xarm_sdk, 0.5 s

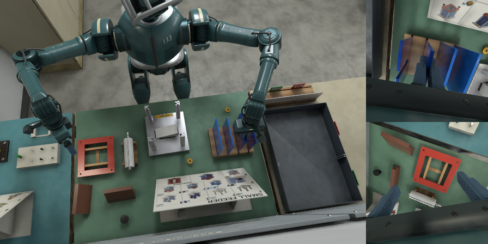R 495 -378 277, 23 -8 -97, -84 -51 -16, 110. L 543 339 185, 19 -1 -98, -1 -100 0, 6. Base. Camera 827 38 1209, -35 4 -93, 13 99 0
right.set_servo_cartesian([495.2, -378.3, 277.5, -170.4, -10.7, -60.5])
right.set_gripper_position(850)
left.set_servo_cartesian([543.2, 338.5, 184.6, 179.8, -10.8, -0.7])
left.set_gripper_position(43)
base.move(0.0, 0.0, 0.0)

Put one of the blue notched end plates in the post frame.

right.set_servo_cartesian([495.1, -378.3, 277.5, -170.4, -10.7, -60.6])
left.set_servo_cartesian([538.6, 321.9, 330.4, 180.7, -9.5, -14.4])
left.set_gripper_position(4)
base.move(-0.1, 0.0, 0.0)
